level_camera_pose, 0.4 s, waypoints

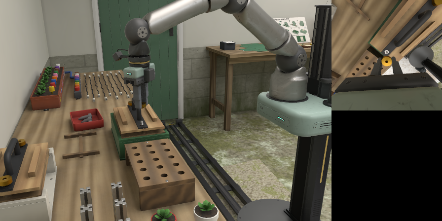R -86 309 964, 0 100 0, 48 0 88, 27. Camera 486, -1 33 94, 100 3 0
R478577491500600500548500588027

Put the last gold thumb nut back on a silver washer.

R478585491500600499548501588022
